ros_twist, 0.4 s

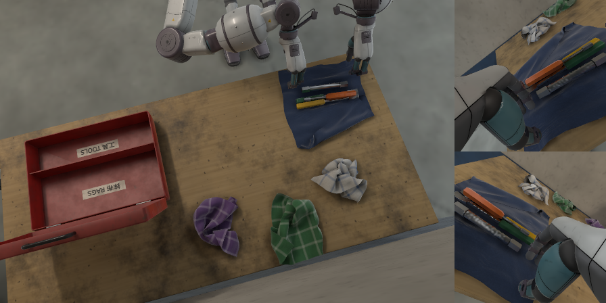R 704 -51 846, 2 -2 -100, 99 -12 2, 42, tips 21 27 153, 30 89 155, 6 89 154. L 731 184 845, 3 0 -100, -99 12 -3, 38, tips 21 -29 154, 30 -87 155, 6 -87 155. Base. Camera 1279 -448 2020, -29 5 -96, 30 95 -4

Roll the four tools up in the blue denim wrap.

right_twist: {linear: {x: 0.062, y: -0.001, z: 0.022}, angular: {x: 0.00, y: 0.00, z: 0.00}}
right_gripper: {position: 0.055}
right_thumb: {thumb_x: 0.000, thumb_y: -0.008, thumb_z: 0.000}
right_index: {index_x: 0.000, index_y: 0.008, index_z: 0.000}
right_middle: {middle_x: 0.000, middle_y: 0.008, middle_z: 0.000}
left_twist: {linear: {x: 0.000, y: 0.000, z: -0.012}, angular: {x: 0.00, y: 0.00, z: 0.00}}
left_gripper: {position: 0.038}
left_thumb: {thumb_x: 0.000, thumb_y: 0.000, thumb_z: 0.000}
left_index: {index_x: 0.000, index_y: 0.000, index_z: 0.000}
left_middle: {middle_x: 0.000, middle_y: 0.000, middle_z: 0.000}
cmd_vel: {linear: {x: 0.000, y: 0.000}, angular: {z: 0.000}}
